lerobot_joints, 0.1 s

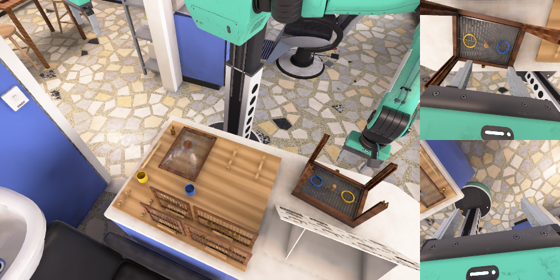R joints 105 69 -92 119 -80 98 -130, 474 -347 469, 0 0 -100, 0 -100 0, 110. L joints 69 115 -100 110 88 -60 1, 242 677 241, -1 1 -100, 12 -99 -1, 64. Torso joints 884. Base. Camera 840 585 930, -44 -39 -81, -65 76 -2
{"right_j1.pos": 104.9, "right_j2.pos": 69.4, "right_j3.pos": -92.2, "right_j4.pos": 119.2, "right_j5.pos": -79.6, "right_j6.pos": 97.7, "right_j7.pos": -129.6, "right_grip.pos": 100, "left_j1.pos": 68.8, "left_j2.pos": 115.3, "left_j3.pos": -99.7, "left_j4.pos": 109.6, "left_j5.pos": 88.5, "left_j6.pos": -60.1, "left_j7.pos": 0.8, "left_grip.pos": 58, "t1.pos": 884.4, "forward.pos": 0.0, "left.pos": 0.0, "turn_left.pos": 0.0}

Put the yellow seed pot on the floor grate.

{"right_j1.pos": 104.9, "right_j2.pos": 69.3, "right_j3.pos": -92.2, "right_j4.pos": 119.0, "right_j5.pos": -79.6, "right_j6.pos": 97.7, "right_j7.pos": -129.7, "right_grip.pos": 100, "left_j1.pos": 68.1, "left_j2.pos": 113.3, "left_j3.pos": -95.4, "left_j4.pos": 114.3, "left_j5.pos": 86.9, "left_j6.pos": -63.6, "left_j7.pos": 8.7, "left_grip.pos": 58, "t1.pos": 884.3, "forward.pos": 0.1, "left.pos": -0.1, "turn_left.pos": 0.0}
